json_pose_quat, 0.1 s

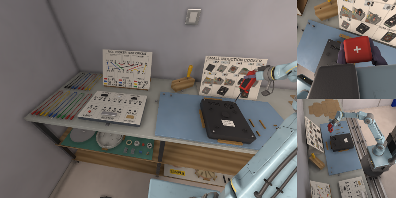R 659 -256 264, 69 40 -60, 50 -86 0, 41. Base. Camera 23 198 598, 74 12 -67, 16 -99 0
{"arm": {"position": [0.659, -0.256, 0.264], "rotation": [0.118, -0.865, -0.232, -0.429], "gripper": 0.041}, "base": [0.000, 0.000, 0.000]}

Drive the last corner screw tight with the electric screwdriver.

{"arm": {"position": [0.659, -0.256, 0.260], "rotation": [0.117, -0.865, -0.233, -0.429], "gripper": 0.032}}
